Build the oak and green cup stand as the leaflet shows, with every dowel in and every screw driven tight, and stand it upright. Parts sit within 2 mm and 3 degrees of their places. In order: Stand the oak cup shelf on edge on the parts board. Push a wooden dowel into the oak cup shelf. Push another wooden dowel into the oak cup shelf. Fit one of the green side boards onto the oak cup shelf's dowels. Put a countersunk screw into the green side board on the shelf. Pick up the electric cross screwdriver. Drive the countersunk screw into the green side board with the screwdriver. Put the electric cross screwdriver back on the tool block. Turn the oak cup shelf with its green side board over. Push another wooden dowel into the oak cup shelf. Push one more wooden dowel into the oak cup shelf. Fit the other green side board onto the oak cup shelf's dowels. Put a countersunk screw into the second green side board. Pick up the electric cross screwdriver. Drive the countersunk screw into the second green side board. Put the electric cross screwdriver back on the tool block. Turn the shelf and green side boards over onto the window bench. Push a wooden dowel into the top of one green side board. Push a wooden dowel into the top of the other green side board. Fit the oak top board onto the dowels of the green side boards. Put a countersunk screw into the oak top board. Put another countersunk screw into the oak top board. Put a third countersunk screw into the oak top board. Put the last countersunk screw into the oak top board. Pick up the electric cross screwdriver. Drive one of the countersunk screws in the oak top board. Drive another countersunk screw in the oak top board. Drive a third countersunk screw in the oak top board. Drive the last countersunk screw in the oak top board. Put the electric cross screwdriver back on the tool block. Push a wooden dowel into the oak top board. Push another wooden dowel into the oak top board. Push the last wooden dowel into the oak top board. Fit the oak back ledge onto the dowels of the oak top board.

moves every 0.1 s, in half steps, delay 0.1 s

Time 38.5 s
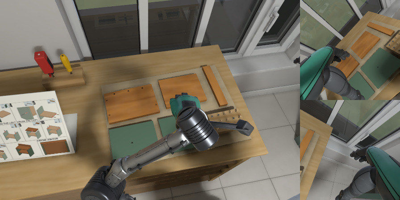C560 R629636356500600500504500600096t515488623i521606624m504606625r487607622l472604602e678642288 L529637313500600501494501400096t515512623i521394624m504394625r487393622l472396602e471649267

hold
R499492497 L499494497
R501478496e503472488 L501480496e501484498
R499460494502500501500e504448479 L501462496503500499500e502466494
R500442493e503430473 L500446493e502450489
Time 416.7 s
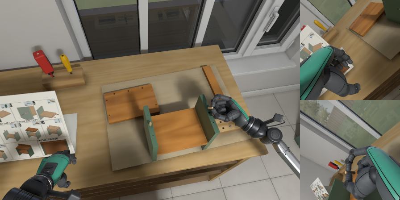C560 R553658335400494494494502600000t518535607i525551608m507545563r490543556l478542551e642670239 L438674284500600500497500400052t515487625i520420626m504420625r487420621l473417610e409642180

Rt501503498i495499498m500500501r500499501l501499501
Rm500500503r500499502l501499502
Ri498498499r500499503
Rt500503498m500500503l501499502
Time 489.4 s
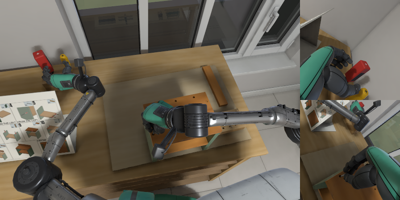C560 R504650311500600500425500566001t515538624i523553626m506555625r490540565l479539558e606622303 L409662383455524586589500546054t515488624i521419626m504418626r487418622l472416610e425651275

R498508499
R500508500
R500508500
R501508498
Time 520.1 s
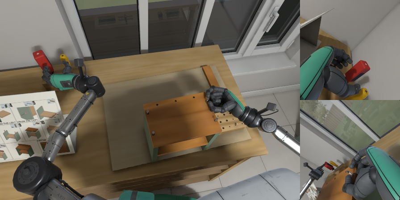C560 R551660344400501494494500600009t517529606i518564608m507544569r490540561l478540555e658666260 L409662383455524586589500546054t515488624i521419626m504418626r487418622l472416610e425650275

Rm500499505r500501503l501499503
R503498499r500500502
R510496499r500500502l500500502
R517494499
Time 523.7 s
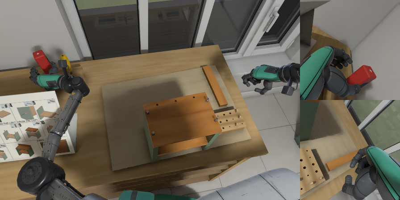C560 R603672365500600500425500566009t517529606i518565608m507543574r490541566l479539559e654647277 L392669388455524586589500546054t515488624i521419626m504418626r487418622l472416610e426653276

hold
hold
L491506518
L482514538
L482518546
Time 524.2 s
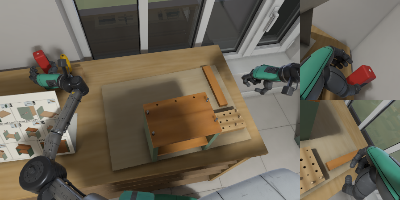C560 R603672365500600500425500566009t517529606i518565608m507543574r490541566l479539559e654647277 L391670390455524586589500546054t515488624i521419626m504418626r487418622l472416610e426654277

L483516541
L484512535
L486508529
L492504516
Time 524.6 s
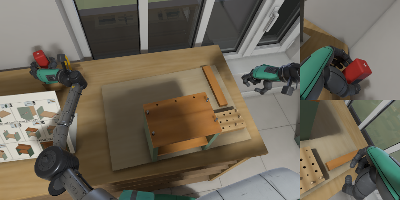C560 R603672365500600500425500566009t517529606i518565608m507543574r490541566l479539559e654647277 L387673398455525586589501546054t515488624i521419626m504418626r487418622l472416610e433657285

L497500505
hold
Lt500498500i500503500m500503500r500503500l500501500
L500498500501500498500t500495500i500505500m500505500r500505500l500504500
Li500505500m500505500r500505500
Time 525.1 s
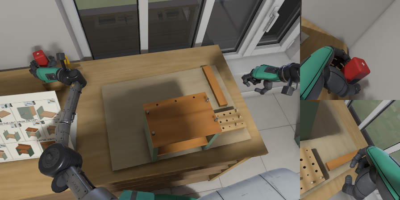C560 R603672365500600500425500566009t517529606i518565608m507543574r490541566l479539559e654647277 L386673400455524586589501546052t515487625i521420626m504420626r487419622l472417610e435657287

L500500500t500496500i500505500m500506500r500505500l500503500
Lt500496500i500506500m500506500r500505500l500503500
Lt500496500i500506500m500506500r500506500l500503500
Lt500496500i500506500m500506500r500506500l500503500
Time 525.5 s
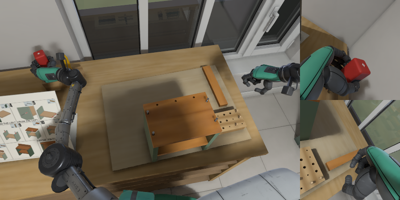C560 R603672365500600500425500566009t517529606i518565608m507543574r490541566l479539559e654647277 L386674400456524586589500546041t515482625i521427626m504427626r487426622l472421610e435657287

Li500502499m500501499r500507500l500506500
Lt500490499i500504499m500501499r500502499l500509500
Lt501484497i500506499m500502499r500502499
L500498500t501484497i500506499m500503499r500503499
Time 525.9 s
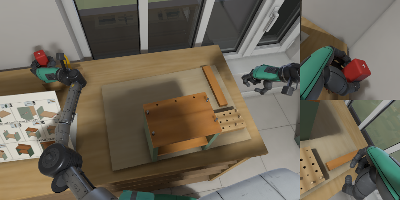C560 R603672365500600500425500566009t517529606i518565608m507543574r490541566l479539559e654647277 L386674400456524586589500546039t515482625i521429625m504428625r487429622l472429610e435657287

L500488500t501483497i500509499m500506499r500502499l500503500
L500474500t501484497i500509498
L501458498
L501448498l501502499
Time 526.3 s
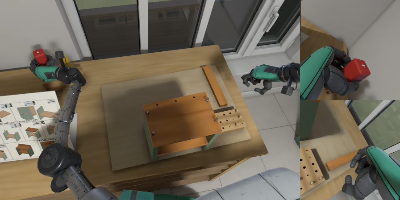C560 R603672365500600500425500566009t517529606i518565608m507543574r490541566l479539559e654647277 L386672400456525586589500546038t515481625i521429626m504428626r487428622l472432610e435657287

L501440498
L501434498
L501436498
L501440498r501501500l501500500
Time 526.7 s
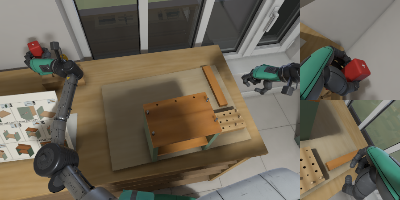C560 R603672365500600500425500566009t517529606i518565608m507543574r490541566l479539559e654647277 L386659400455525586589500546038t515481625i521429626m504429626r487428621l472433609e433654287

L501460498
Le496488499
Ll499500500
hold
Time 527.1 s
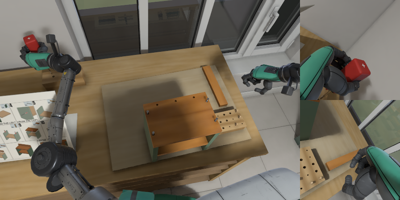C560 R603672365500600500425500566009t517529606i518565608m507543574r490541566l479539559e654647277 L386652400455524586589500546038t515481625i521429626m504429626r488428622l473432609e433651287

hold
hold
L501496498
hold
L501496498
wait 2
L531476478500518500500
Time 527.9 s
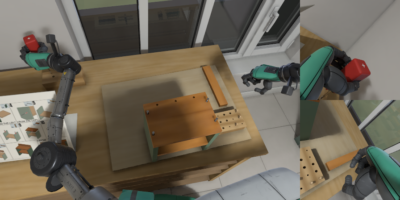C560 R603672365500600500425500566009t517529606i518565608m507543574r490541566l479539559e654647277 L386652400455524586589500546038t515481625i521429626m504429626r488428622l472432609e432650287

L562458457500534500500
L580448447502542501500t503484496i499508498l501501500
L586450453500542500500
L590454466500542500500
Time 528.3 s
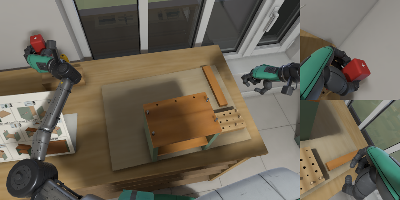C560 R603672365500600500425500566009t517529606i518565608m507543574r490541566l479539559e654647277 L399645393476524594597500525037t515481624i521429625m504428626r488428622l472432609e423647274

L592456477500542500500
L593458482500542500500
L594456485500542500500
L595456483500542500500
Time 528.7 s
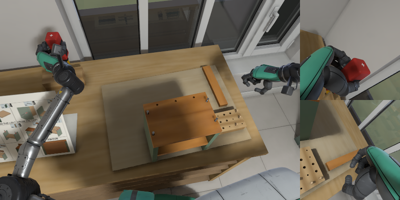C560 R603672365500600500425500566009t517529606i518565608m507543574r490541566l479539559e654647277 L419636388503524597600500497037t516481624i520428625m504428626r488428622l472433609e417639262

L595454483500542500500
L594454485500542500500
L593456487500542500500
L594456485501540498500
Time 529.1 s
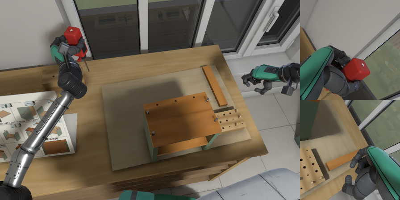C560 R603672365500600500425500566009t517529606i518565608m507543574r490541566l479539559e654647277 L439628385531524592595500468037t516481624i520428625m504428626r488428622l472433609e416635256

L594454485501540498500
L595454486500542500500
L594456488500542500500
L594456488501542498500
